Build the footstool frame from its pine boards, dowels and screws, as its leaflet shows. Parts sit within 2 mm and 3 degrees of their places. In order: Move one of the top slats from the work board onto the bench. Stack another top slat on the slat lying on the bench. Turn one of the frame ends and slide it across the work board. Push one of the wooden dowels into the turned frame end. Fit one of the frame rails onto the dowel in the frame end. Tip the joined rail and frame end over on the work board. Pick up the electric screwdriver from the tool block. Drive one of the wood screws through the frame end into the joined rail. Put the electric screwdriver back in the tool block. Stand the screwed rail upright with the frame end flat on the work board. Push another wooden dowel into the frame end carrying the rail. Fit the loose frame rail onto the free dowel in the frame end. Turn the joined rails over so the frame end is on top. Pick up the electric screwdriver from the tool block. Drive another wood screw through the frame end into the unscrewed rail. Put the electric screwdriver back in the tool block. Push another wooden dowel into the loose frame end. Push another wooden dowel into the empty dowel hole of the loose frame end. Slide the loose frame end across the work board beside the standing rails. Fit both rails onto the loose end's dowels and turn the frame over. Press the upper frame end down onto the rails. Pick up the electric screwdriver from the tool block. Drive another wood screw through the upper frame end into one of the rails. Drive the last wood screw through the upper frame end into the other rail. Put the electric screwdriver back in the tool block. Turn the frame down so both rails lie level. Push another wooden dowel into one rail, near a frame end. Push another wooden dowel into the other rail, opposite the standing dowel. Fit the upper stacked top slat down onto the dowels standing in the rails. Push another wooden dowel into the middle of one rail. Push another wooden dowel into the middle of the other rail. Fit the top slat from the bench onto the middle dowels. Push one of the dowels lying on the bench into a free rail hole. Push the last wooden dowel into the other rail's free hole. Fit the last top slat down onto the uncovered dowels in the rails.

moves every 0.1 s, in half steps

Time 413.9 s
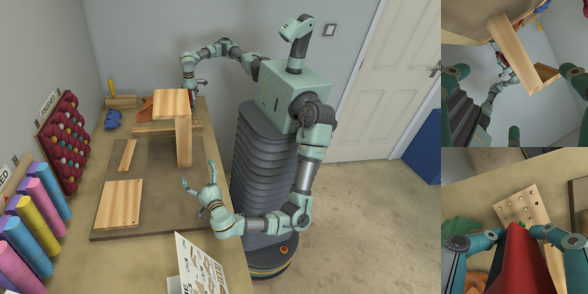C539 R469684580507600503443506418038t500477646i526515646m476513646e516620627 L494683426462503593407499462128t500572646i562464647m438463647e583692392

hold
R502498499
hold
hold
R504500499
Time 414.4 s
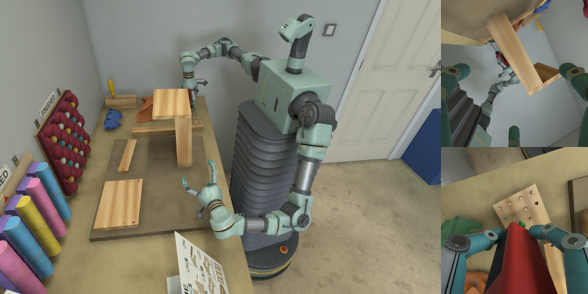C539 R469684580507600503443507418038t500477646i526515646m476513646e516620627 L494683427462503593407499462128t500572646i562464647m438463647e583692392

hold
R504498499
hold
hold
R502500499
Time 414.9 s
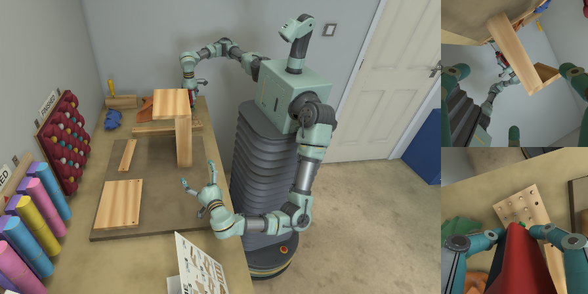C539 R469684580507600503443507418038t500477646i526515646m476513646e516620627 L494683427462503593407499462128t500572646i562464647m438463647e583692392

hold
hold
R503498500
hold
hold
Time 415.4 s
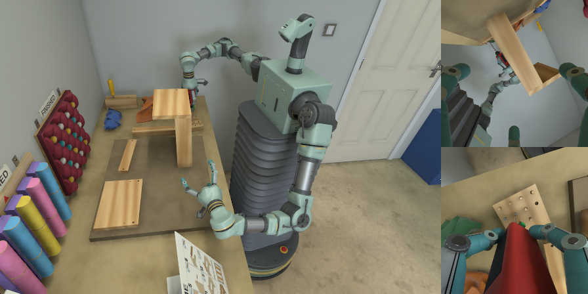C539 R469684580507600503443507418038t500477646i526515646m476513646e516620627 L494683426462503593407499462128t500572646i562464647m438463647e583692392

hold
R503500500
hold
hold
R502498499
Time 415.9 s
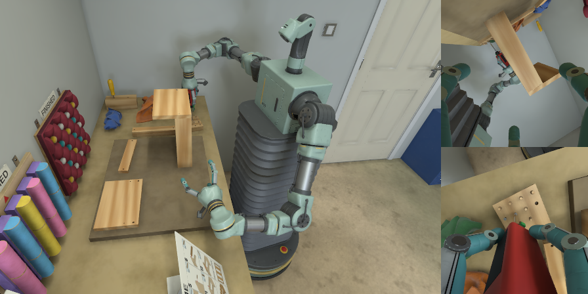C539 R469684580507600503443506418038t500477646i526515646m476513646e516620627 L494683426462503593407499462128t500572646i562464647m438463647e583692392

hold
hold
R503500500
hold
R504498499
